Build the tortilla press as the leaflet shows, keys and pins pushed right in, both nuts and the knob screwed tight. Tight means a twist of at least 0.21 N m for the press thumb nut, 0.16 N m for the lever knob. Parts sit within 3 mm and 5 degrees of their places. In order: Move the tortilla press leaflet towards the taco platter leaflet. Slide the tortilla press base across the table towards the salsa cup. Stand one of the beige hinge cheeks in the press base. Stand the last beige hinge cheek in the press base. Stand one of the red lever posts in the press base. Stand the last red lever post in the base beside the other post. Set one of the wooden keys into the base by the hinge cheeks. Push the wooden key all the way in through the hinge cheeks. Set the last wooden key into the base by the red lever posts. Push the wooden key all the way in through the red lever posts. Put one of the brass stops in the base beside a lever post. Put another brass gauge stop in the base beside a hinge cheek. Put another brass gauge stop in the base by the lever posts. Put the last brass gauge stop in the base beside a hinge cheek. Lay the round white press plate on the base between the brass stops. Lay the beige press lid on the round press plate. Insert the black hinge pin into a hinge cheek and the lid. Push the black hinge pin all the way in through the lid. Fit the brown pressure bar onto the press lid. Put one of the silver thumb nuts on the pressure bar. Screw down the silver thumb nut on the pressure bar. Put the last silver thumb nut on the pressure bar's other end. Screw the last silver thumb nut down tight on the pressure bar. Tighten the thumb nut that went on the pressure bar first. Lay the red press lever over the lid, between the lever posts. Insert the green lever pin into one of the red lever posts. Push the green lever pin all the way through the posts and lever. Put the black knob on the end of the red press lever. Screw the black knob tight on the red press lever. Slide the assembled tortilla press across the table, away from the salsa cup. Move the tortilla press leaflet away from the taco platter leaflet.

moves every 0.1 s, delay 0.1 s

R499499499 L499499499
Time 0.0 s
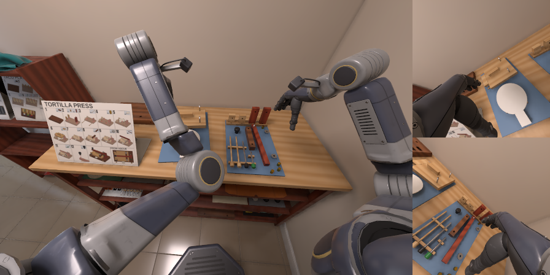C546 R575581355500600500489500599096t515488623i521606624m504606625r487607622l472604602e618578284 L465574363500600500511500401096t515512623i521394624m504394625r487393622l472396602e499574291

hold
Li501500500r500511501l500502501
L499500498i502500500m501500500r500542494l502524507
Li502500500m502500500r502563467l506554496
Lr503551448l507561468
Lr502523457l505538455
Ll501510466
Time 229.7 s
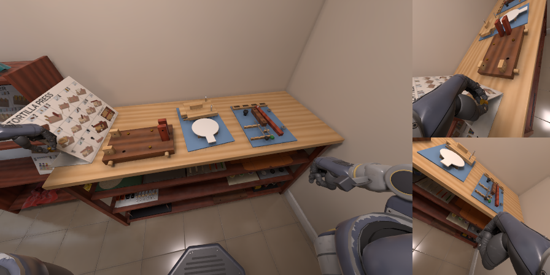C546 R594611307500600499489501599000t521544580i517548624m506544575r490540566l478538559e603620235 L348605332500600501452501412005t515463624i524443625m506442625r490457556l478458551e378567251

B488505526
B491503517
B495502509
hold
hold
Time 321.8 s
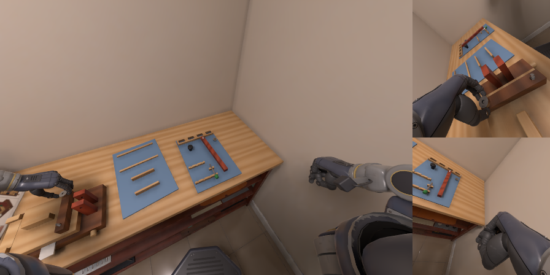C546 R594611307500600499489501599000t521544580i517548624m506544575r490540566l478538559e602620234 L351646305500600501419500441027t516475625i524431625m506433625r490457557l479459552e382591237

L502499498500446499500i500501500m500497500r500501502l500501502e517527443
L502499498501445500500t499500500r500500503l500501504
L502500500501446500500r500502505l500501503e528533466
L503499501501448500500r500500504e536545487
L501498501501449500500r500500502l500500502e535542499
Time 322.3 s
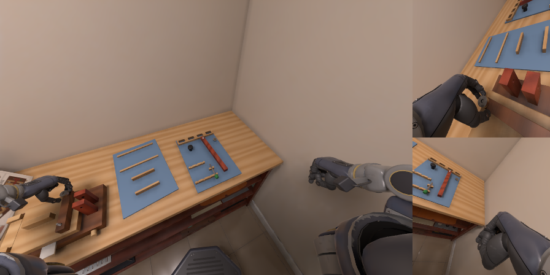C546 R594612308500600499489501599000t521544580i517548624m506544575r490540566l478538559e602620235 L352647305501600500505500400031t515476625i524431625m506430625r490459561l478460555e396609217

L500499500500449500500r500500502
L500499499499449500500r500500502
L501500499499449500500t500498500i500501500m500502500r500502503l501501503
L500500499500464500500t500494500i500505500m500505500
L500500499m500505500r500501502
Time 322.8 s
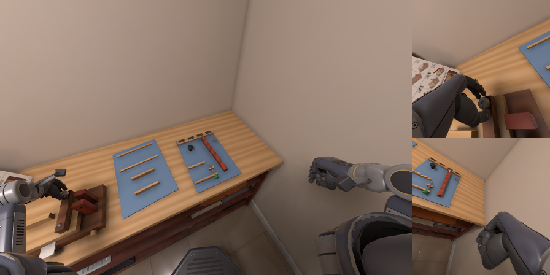C546 R594611307500600499489501599000t521544580i517548624m506544575r490540566l478538559e602620235 L352646306501600501583500445029t515475625i524431625m506431626r490459565l479461558e405620223

L500500499499497500500t500499500i500501500m500501500
L500500498499499500500t501489497i499503499m500504498r500500499l500500499
L500500498499499500500t502480493i499507497m500507496r500500497l500500497
Lt502475491i499510497m500510496l501500497
Lt503473489i498512496m499511495r500500497
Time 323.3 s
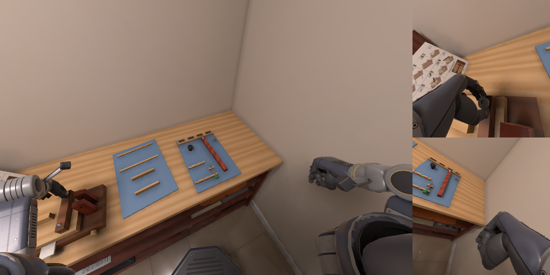C546 R594611307500600499489501599000t521544580i517548624m506544575r490540566l478538559e602620235 L352646305501600500587500451020t515470624i524435625m506435624r490460564l479461558e405620224

Lt503471488i498514495m499513494r500500497l501499497
Lt503474489m499512495
L500499499501516500500t502482494i499510497m500508497r500500497l500500498
L500499499501537500500t503484495i499508498m500506498r500500497l500500498e493490481
L500499499500548500500t502484495l500500498
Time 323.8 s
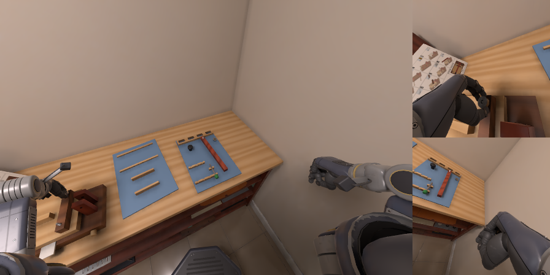C546 R594611307500600499489501599000t521544580i517548624m506544575r490540566l478538559e602620235 L352646305501600501582500443018t515469623i524435625m505436624r490460560l479460554e405620222

L500499499500550500500t502482494i498509497r500499498l500499498
L501500499501551500500t501480493i498511497m500508497
L501500499501552500500t501479493r499499499l500499499
L501499499501552500500t502475491i499515496m500511496r499499499l500499499
L501499500501554500500m500512496
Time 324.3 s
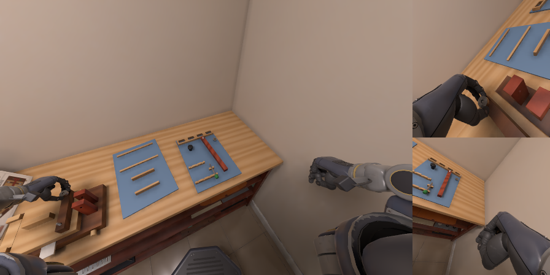C546 R594611307500600499489501599000t521544580i517548624m506544575r490540566l478538559e602620235 L351646305500600500493500400019t516469623i523434625m505436624r490459557l479459552e392606222

L501499500501555500500t501477491m500511496r500499499l500499499e474466542
L501500499501555501500t501478493i498513496m500510497r500499499
L501499499501547501500t500486496i498508498m500506498
L501499499500526500500t500498500i500501500m500501500r500500501
L501499498500509500500t500501500i500499500m500499500r500501501l500501501
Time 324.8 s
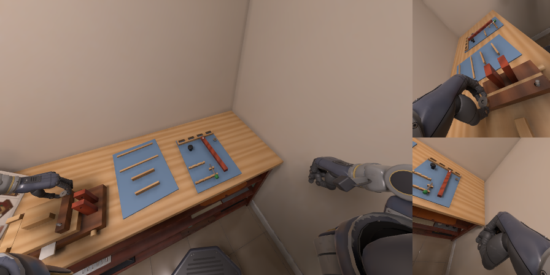C546 R594611307500600499489501599000t521544580i517548624m506544575r490540566l478538559e602620234 L352646305501600501416501446019t516470624i524435625m505437625r490458556l478458551e383591244

L501499498500501500500t500502500i500497500m500497500
L500500498499490501500t500502499i500496499m500496499
L500501498499468501500i500497500e506520462
L501500498500451500500t500501500
L502498498501446499500t500502500r500500502l501500501
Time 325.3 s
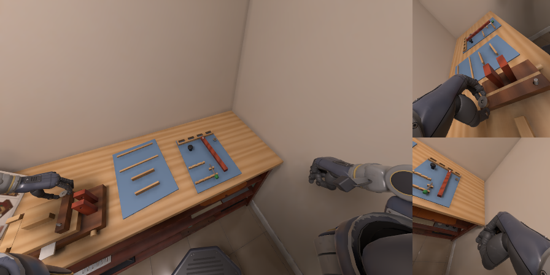C546 R594612307500600499489501599000t521544580i517548624m506544575r490540566l478538559e602620234 L351647305500600500434500425027t516473624i524431625m505432624r490459557l478459551e386599231

L501498499501445500500m500500501e525530457
L502499500500447500500m500499501r500500503l500500502e528530470
L503499501501448499500t500501501m501499501r500500503l500500503e535539491
L501499500501447500500r500500504l500501503e536538503
L500499499500447500500t500501500
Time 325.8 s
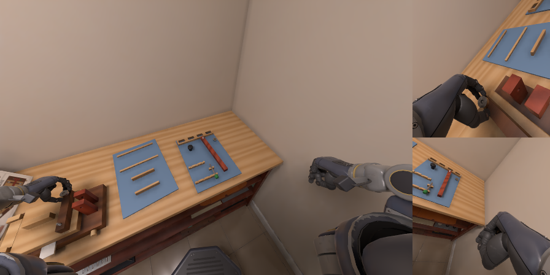C546 R594611307500600499489501599000t521544580i517548624m506544575r490540566l478538559e602620235 L352646305501600501529501404029t515475624i524430625m506431625r490459561l478459554e403617220

L500499499499447500500m500499500r500500502l500500502
L501500499499451500500t500495500i500505500m500505500r500501503l501501504
L500500499500471500500t500496500
Lt500496500i500505500m500505500
L500501499499499500500t500497499i499502499m500502499
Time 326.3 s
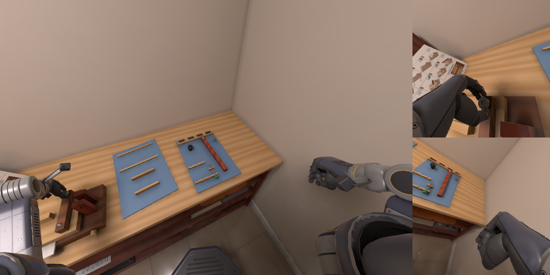C546 R594611307500600499489501599000t521544580i517548624m506544575r490540566l478538559e602620234 L352646305500600502587501450023t516473624i524434625m506434626r490460565l479461559e409623226

L501500499499504500500t501484496i498507498m500506497r500499498l500500498
L501501498499524500500t502473491i498512496m499511495r500500497e494494488
L500501498500545500500t503471488i498515495m499514494r500500497l501500497
L500500498500552500500t502473489i498514495r500500497l501499497
L499500499500553500500t501476491m500513495r500500497
